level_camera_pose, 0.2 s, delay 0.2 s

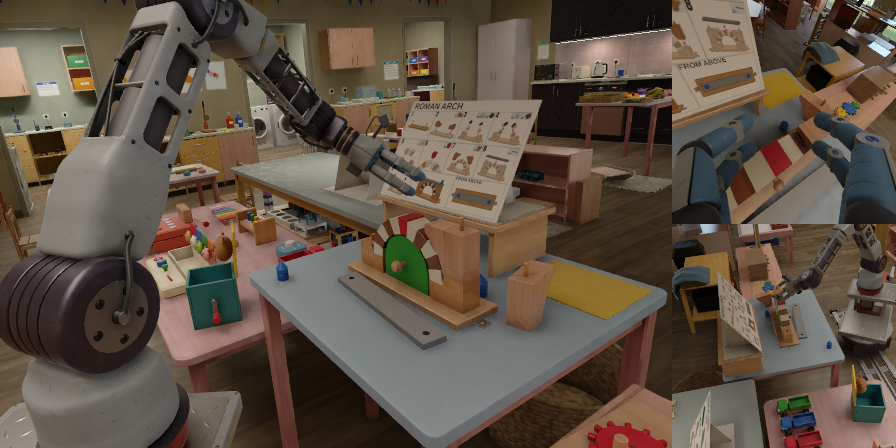R 143 223 917, 79 58 -20, -6 -25 -97, 67, tips 19 -42 147, 18 41 146, -18 41 147, -18 -41 147. Base. Camera 472, -3 31 95, 100 9 0
R536556479579558480494475403067t500500500i500500500m500500500r500500500 B500500500

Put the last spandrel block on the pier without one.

R541554474582557495521462410067
